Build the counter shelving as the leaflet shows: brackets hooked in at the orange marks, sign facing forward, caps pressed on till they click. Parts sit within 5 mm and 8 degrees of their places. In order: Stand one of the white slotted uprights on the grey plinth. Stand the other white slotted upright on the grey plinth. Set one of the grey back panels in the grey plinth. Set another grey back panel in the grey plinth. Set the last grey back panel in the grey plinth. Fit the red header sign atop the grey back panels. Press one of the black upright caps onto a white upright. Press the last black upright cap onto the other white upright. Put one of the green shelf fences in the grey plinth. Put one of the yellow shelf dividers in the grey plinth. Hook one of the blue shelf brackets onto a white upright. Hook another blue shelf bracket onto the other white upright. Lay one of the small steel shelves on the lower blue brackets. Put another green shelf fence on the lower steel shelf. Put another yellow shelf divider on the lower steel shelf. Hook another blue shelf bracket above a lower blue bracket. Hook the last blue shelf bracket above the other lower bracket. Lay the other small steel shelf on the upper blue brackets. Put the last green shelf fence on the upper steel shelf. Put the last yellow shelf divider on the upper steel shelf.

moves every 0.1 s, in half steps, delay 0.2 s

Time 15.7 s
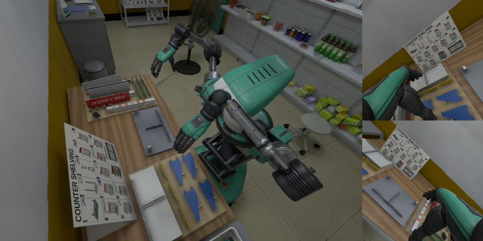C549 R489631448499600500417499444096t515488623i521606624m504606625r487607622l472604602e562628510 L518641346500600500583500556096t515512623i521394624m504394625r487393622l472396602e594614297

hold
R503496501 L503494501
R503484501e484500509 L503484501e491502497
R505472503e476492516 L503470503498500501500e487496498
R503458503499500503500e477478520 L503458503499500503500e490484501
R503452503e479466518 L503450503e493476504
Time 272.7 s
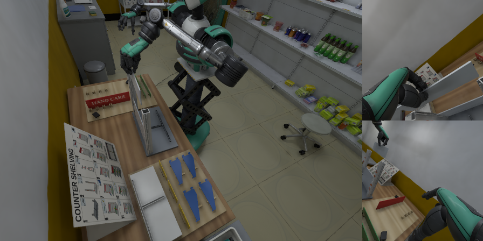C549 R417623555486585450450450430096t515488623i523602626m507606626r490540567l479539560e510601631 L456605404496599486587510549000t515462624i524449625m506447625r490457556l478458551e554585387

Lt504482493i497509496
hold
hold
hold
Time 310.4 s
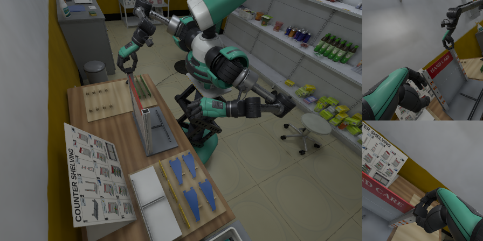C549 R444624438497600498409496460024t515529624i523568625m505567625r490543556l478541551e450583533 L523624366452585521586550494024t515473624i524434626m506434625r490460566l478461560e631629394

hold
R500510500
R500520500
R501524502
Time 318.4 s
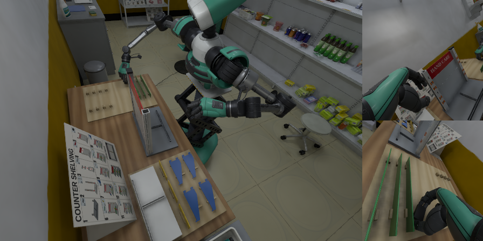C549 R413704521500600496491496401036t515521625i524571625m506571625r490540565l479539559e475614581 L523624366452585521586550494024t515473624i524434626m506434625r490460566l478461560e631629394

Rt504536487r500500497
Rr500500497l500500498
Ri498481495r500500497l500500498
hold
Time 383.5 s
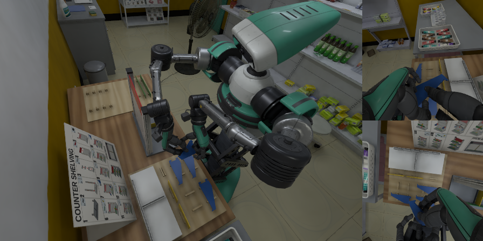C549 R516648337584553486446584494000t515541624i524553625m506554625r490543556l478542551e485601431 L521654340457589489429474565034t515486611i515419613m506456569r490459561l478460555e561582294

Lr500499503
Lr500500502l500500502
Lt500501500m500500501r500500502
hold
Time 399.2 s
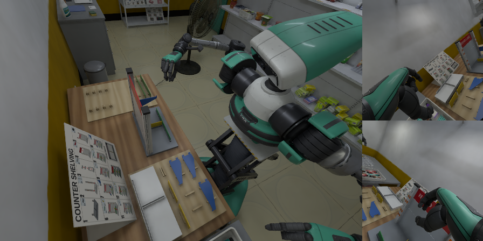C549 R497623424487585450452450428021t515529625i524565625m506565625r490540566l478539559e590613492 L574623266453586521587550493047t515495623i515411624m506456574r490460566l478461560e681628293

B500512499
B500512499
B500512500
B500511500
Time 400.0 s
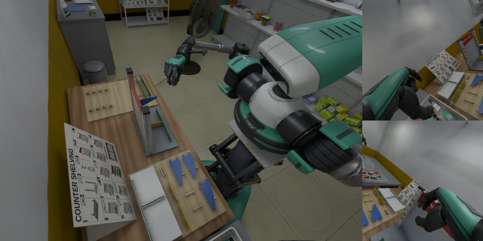C549 R502623416487585450451450428021t515529625i524565625m506565625r490540566l478539559e595613484 L578623258453585521587550493047t515495623i515411624m506456574r490460566l478461560e685628285

B500509500
B500509500
B500508499
B500508500
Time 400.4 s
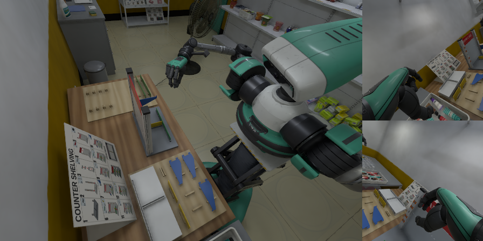C549 R504623412487586450451450428021t515529625i524565625m506565625r490540566l478539559e597613480 L580623254453585521587550493047t515495623i515411624m506456574r490460566l478461560e687628281

B500507500
B500506500
B500504500
B500504500
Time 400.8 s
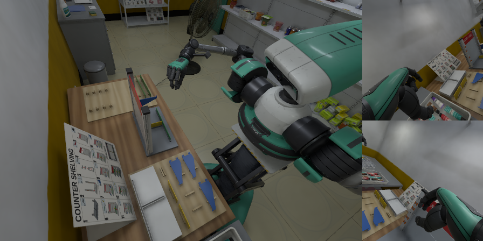C549 R505623409487585450451450428021t515529625i524565625m506565625r490540566l478539559e598613477 L581623251453585521587550493047t515495623i515411624m506456574r490460566l478461560e688628278

B500503500
hold
B500501500
hold
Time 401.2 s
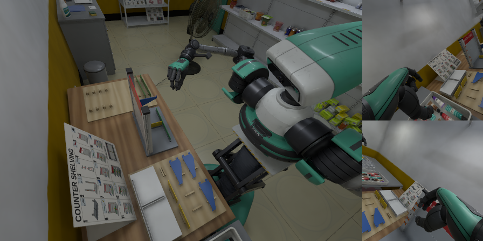C549 R506623408487585450451450428021t515529625i524565625m506565625r490540566l478539559e599613476 L582623250453585521587550493047t515495623i515411624m506456574r490460566l478461560e689628276

hold
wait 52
B500501500
hold
hold
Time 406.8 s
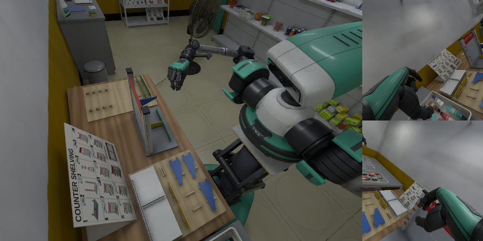C549 R506623408487585450451450428021t515529625i524565625m506565625r490540566l478539559e599613475 L582623249453585521587550493047t515495623i515411624m506456574r490460566l478461560e689628276

hold
hold
hold
hold
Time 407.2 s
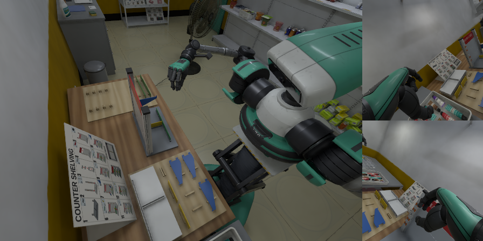C549 R506623407487586450451450428021t515529625i524565625m506565625r490540566l478539559e599613475 L582623249453585521587550493047t515495623i515411624m506456574r490460566l478461560e689628276

hold
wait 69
L492510515496512501500t500498497i500504493
L482522534492526503500t500496493i500505492
L470536554488540502500t500496493i500504492
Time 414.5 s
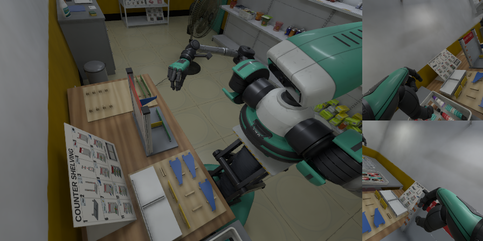C549 R506623408487585450451450428021t515529625i524565625m506565625r490540566l478539559e599613475 L582623249453585521587550493047t515495623i515411624m506456574r490460566l478461560e689628276

L461546568486552503500t500495491i500504492
L456552576484560503500t500495494i500503497
L455552580482562504500t500495499i500503500m500500499r500500499l501500499
L456554582482562504500t500498497i500501498m499500500r499500500l501500500e449476424
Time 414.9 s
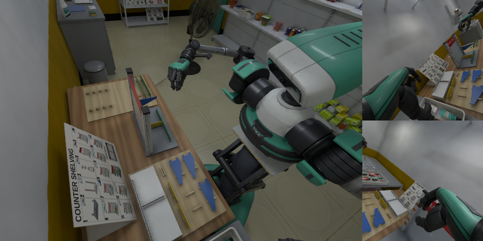C549 R506623408487585450451450428021t515529625i524565625m506565625r490540566l478539559e599613475 L577630259458587527581549468038t515490615i515418614m506456574r490460566l478461560e686628270

L456554582482562504500t500498500i501502499m500500499e437468418
L456554582482562504500t500496499i501504498m500500498r500499498l500500498
L455552580482560504500t500495500i501505499m501500497r500500497
L455554580482560504500m500500497r500500497l501500497
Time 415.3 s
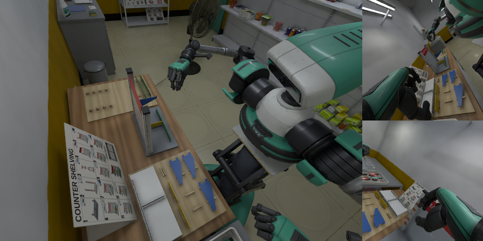C549 R506623408487586450451450428021t515529625i524565625m506565625r490540566l478539559e599613475 L568641276469589532557545431032t515486611i515421611m506456574r490460566l479461560e675623255

L454554583482562504500t500503498i499496499m500500502r500500502l500500502e356408428
Re500506500 L454554585482562504500t500503500i499497500r500500502l500500502e336426443
L453554585483562506500t500504498i499496499m500500503r500500502e325452468
L453552585485562505500t500502499r500500501l500500501e321466488
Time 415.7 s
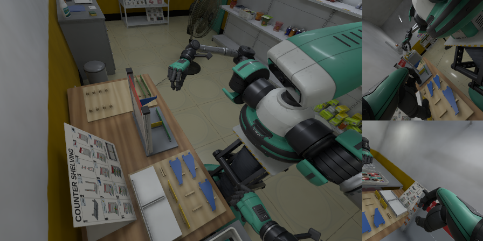C549 R506623407487586450451450428021t515529625i524565625m506565625r490540566l478539559e599613475 L560652293481593532519536409027t515482610i516424610m506456571r490460564l479461557e651606237

L453552585483562506500e315472513
L454556585482560504500e320488535
L453552587483560506500e327498558
L455556587483562506500e339508575
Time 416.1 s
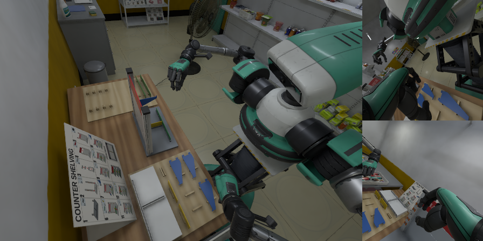C549 R506623407487586450451450428021t515529625i524565625m506565625r490540566l478539559e599613475 L552664310492596527477525406032t515486609i515421609m506456574r490460566l478461560e614598234

L455552587483562506500e350514594
L455554587483562506500e364520611
L458554588483562506500
L461552585483560506500e405546625
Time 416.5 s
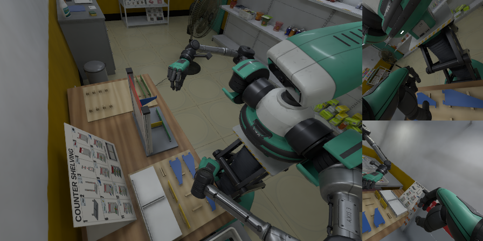C549 R506623407487586450451450428021t515529625i524565625m506565625r490540566l478539559e599613475 L543675327499598517438513423033t515486609i515420609m506456574r490460566l478461560e581599249

L462550582483556506500
L467558570485550505500e444556624
L473564558489542504500e467568608
L484562533492524503500e490572565
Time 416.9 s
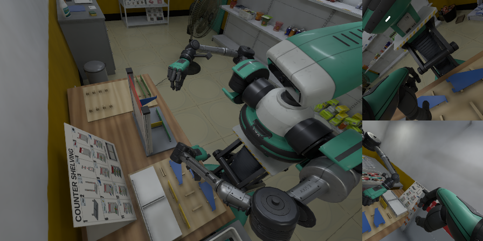C549 R506623408487586450451450428021t515529625i524565625m506565625r490540566l478539559e599613475 L535686344502600506411504455033t515486609i515420609m506456574r490460566l478461560e560608275

L493550511e503556528
L499530498e506530504
L501512497
L500502500501500502500
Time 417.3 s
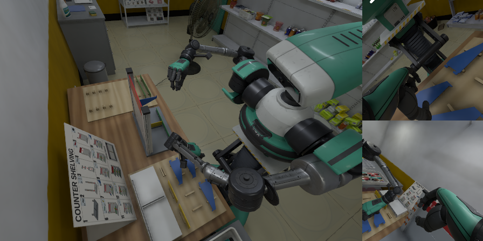C549 R506623408487585450451450428021t515529625i524565625m506565625r490540566l478539559e599613475 L531698352501600500404501473033t515486609i515420609m506456574r490460566l478461560e556621291

L500500500
L500502500
L502514499e504518501
L503528501501502502500e508534504
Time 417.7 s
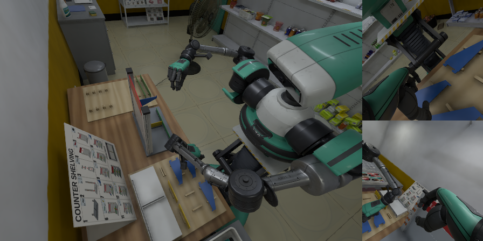C549 R506623408487585450451450428021t515529625i524565625m506565625r490540566l478539559e599613475 L531700351500600500404500473033t515486609i515420609m506456574r490460566l478461560e557622291

L503536501e511542507
L501536502e511540509
L500532500498500501500e509534509
L502528499e507526508
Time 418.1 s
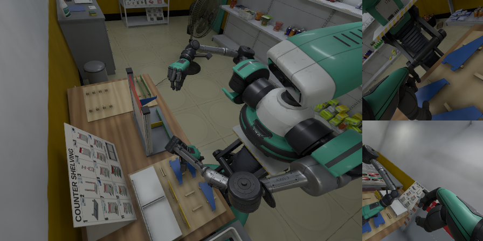C549 R506623408487585450451450428021t515529625i524565625m506565625r490540566l478539559e599613475 L531705352500600500403500474033t515486609i515420609m506456574r490460566l478461560e558628291

L502516499e504514505
hold
hold
L500500500
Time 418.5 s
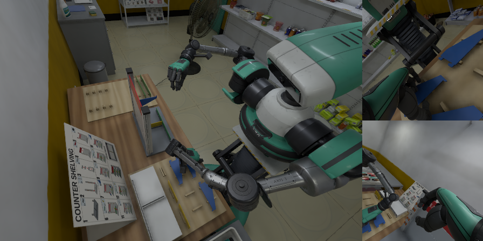C549 R506623408487585450451450428021t515529625i524565625m506565625r490540566l478539559e599613475 L531710352499600500404499474033t515486609i515420609m506456574r490460566l478461560e560633293

Lt501497498i501503498
Lt501495497i501505498
hold
Lt500496499i500505500
Lt500496500i500505500
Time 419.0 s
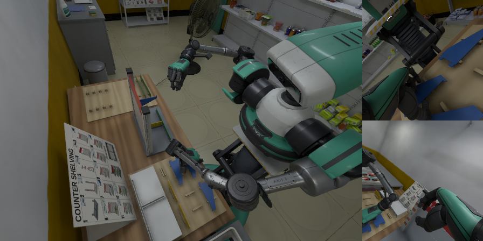C549 R506623408487585450451450428021t515529625i524565625m506565625r490540566l478539559e599613475 L531710352499600500404499474029t516484607i516423608m506456574r490460566l478461560e560633293

Li501505500
Lt500499500i500501499
Lt500498499i500503498m500500498r500500498l501500498
Lt500496499i500505498m500500497r500500497
Li501505499m500500497r500500497l501500497
Lt500495499i501506499m500500497r500500497l501500497
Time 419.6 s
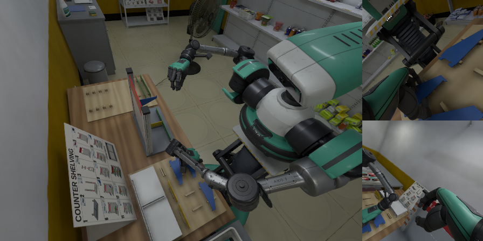C549 R506623408487585450451450428021t515529625i524565625m506565625r490540566l478539559e599613475 L531710352499600500404499474023t516480606i517427607m506456574r490460566l479461559e560633293

Lm500500497r500500497
Lt501494499m500500497r500500497l501500498
R499498498499500498500t500501500i500501500 L500496500m500500497r500500497l500500498
R498488488498498488500i500499500m500499500 L500476500e504504492
